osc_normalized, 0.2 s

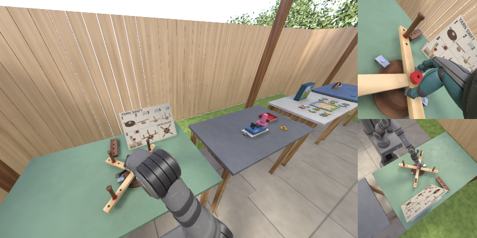R 532 173 76, 0 0 -100, 100 1 0, 52, tips 12 9 105, 18 72 106, 4 74 106. Base. Camera 21 121 727, 75 -37 -55, -44 -90 0

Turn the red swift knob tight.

[-0.060, -0.068, -0.001, 0.000, 0.000, 0.000, 0.08, 0.000, 0.000, 0.000, 0.000, 0.000, 0.000, -0.001, -0.007, -0.003, 0.000, 0.000, 0.000]
